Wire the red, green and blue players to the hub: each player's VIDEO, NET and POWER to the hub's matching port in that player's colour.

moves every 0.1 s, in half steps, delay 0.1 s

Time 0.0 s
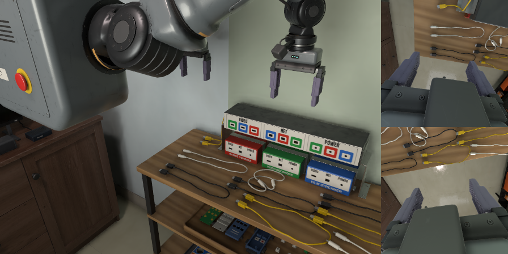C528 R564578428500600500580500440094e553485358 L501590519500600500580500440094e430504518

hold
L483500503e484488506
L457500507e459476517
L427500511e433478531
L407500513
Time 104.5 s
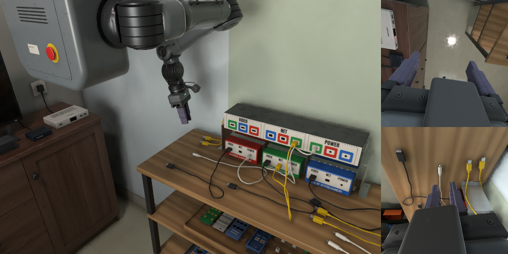C528 R490640527519598493535500594022e526531496 L397590587500600500580500440094e327510574

hold
hold
R500500500
hold
hold
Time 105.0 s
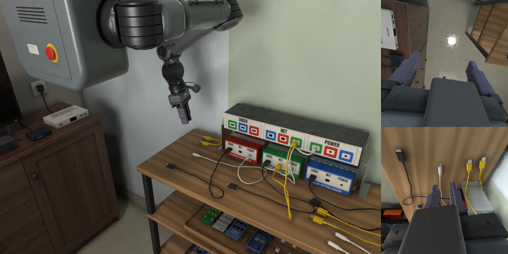C528 R491640526519598493535500594022e526531496 L397590587500600500580500440094e327510574

R511516514
R522536530
R531552543
R537562550
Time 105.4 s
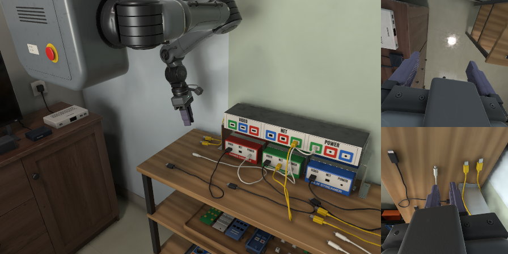C528 R494645531519598493535500594022e525533496 L397590587500600500580500440094e327510574

R542566552
R539564550
R531550543e479548504
R522534530
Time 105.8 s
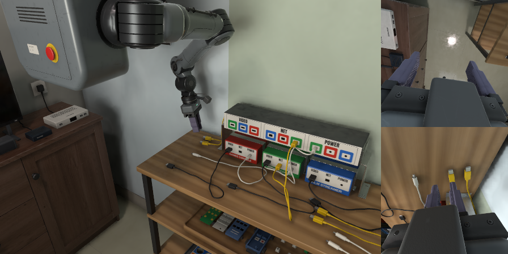C528 R502659542519598492535500594022e520543499 L397590587500600500580500440094e327510574

R511518514500502500500
hold
R500500500
hold
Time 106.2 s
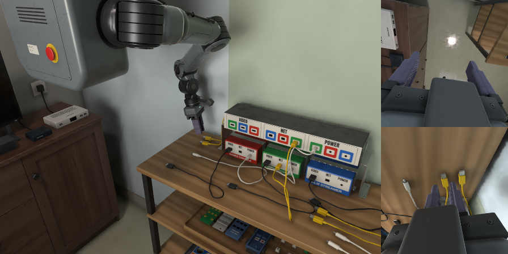C528 R504662544519598492536501593022e517548499 L397590587500600500580500440094e327510574

hold
hold
R514522493
R529542489503498499500e512538479
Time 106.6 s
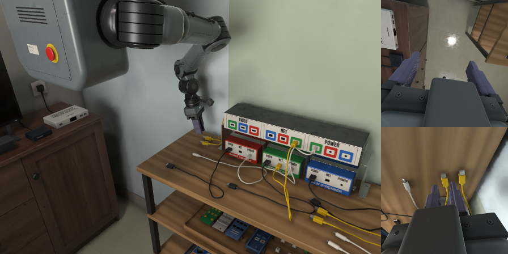C528 R505663544519598492536500593022e517548499 L397590587500600500580500440094e327510574

R528550486
R518548490500500500496
R508538497
R502528501500504500500
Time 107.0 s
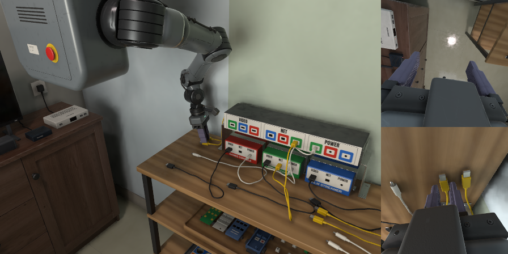C528 R510673542520598493535500594022e518556496 L397590587500600500580500440094e327510574

R502516501502516501500
R500504500503526503500
R502498501503532503500
R501500503501536503500
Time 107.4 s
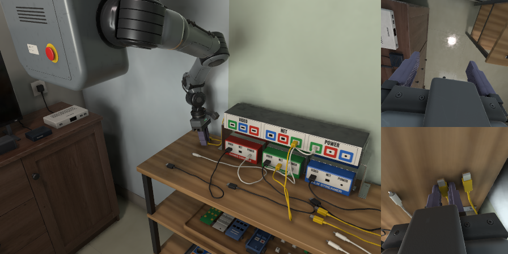C528 R510676542517598491548499588018e516559495 L397590587500600500580500440094e327510574

R499502502502538505500
R499500502506536507500
R504500500506536507500
R502502501507536508500
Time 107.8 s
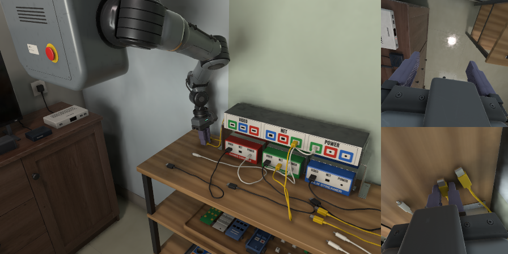C528 R510676542511599490570499571018e517562494 L397590587500600500580500440094e327510574

R499502502510536507500
R500502500510536507500
R503502499510536507500
R502500501513534506500
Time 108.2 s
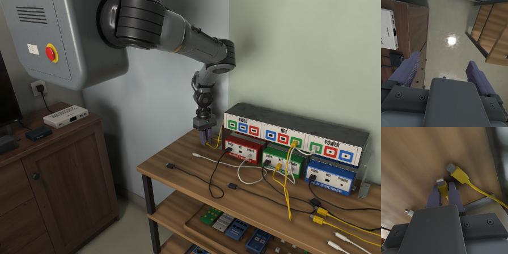C528 R510676543503600495587500549018e522564489 L397590587500600500580500440094e327510574

R502500501515534507500e533502466
R502500501515534507500
R502498501515532505500
R500498500518532504500
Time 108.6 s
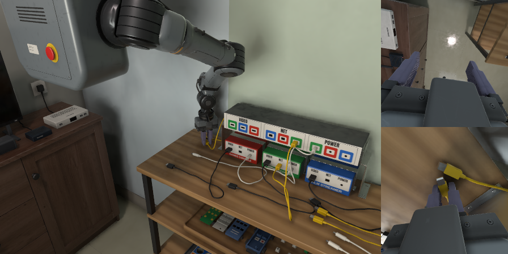C528 R511676543499600504596500527018e528565481 L397590587500600500580500440094e327510574

R500498500519534502500
R503500499517532501500
R502498501519532502500
R500498500520532500500
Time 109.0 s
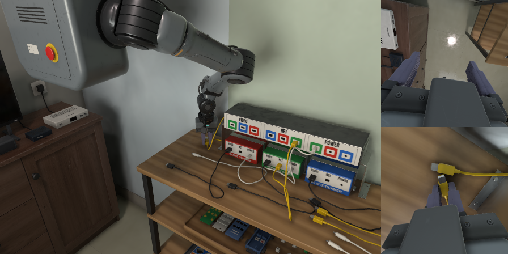C528 R511676543500598519600500500018e534567472 L397590587500600500580500440094e327510574

R503498499521532498500
R502498501521530496500
R502498501522530495500e507512470
R502498501523532493500
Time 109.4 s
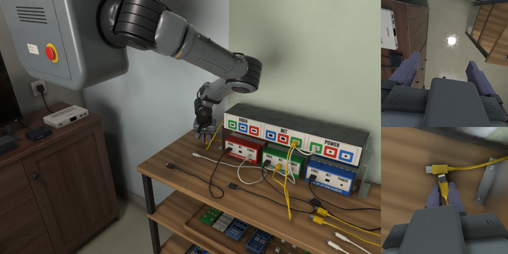C528 R512675543509594534597500475018e537571462 L397590587500600500580500440094e327510574

R502498501521532492500
R502498501519530491500
R500500500517522492500
R500500500511514494500
